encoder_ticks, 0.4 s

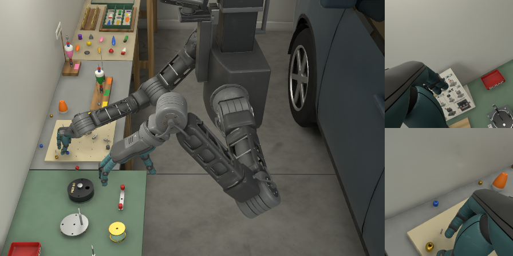R joints 35 4 -40 69 -16 -86 108, 659 -124 51, 31 13 -94, 40 -92 0, 11, tips 15 28 124, 15 65 126, 6 44 74, -10 40 66. L joints -9 85 60 104 90 -104 10, 382 529 551, 0 0 -100, -100 0 0, 96, tips 15 12 123, 21 -106 124, 4 -106 125, -13 -107 122. Torso joints 454. Base. Camera 375 1339 1389, -14 -75 -65, -99 15 4
2452,2093,1596,2831,1871,1073,3276,11,15,28,124,15,65,126,6,44,74,-10,40,66,1940,3018,2730,3231,3072,868,2163,96,15,12,123,21,-106,124,4,-106,125,-13,-107,122,454,0,0,2048

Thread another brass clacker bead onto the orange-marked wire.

2488,2054,1595,2711,1863,1137,3298,11,15,28,124,15,65,126,6,44,74,-10,40,65,1940,3017,2730,3232,3072,867,2163,96,15,12,123,21,-106,124,4,-106,125,-13,-107,122,454,0,0,2048
